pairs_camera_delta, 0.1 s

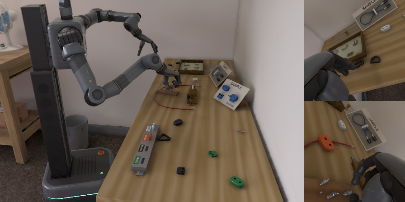R 127 -70 1529, 23 93 29, 86 -33 39, 6, tips 17 31 108, 25 62 109, 6 44 75, -13 40 67. L -30 -323 1832, 2 91 40, -98 9 -16, 96, tips 17 13 122, 29 -106 123, 6 -107 125, -18 -107 121. Base. Camera 592, -2 -91 -40

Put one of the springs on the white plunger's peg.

R: position x=+2 y=+10 z=+3 rotation rx=+0.4 ry=+0.1 rz=-0.3 grip=+1 thumb thumb_x=+0 thumb_y=+0 thumb_z=+0 index index_x=+0 index_y=+0 index_z=+0 middle middle_x=+0 middle_y=+0 middle_z=+0 ring ring_x=+0 ring_y=+0 ring_z=+0 | L: position x=+0 y=+0 z=+0 | base forward=+0 left=+0 turn_left=+0.0
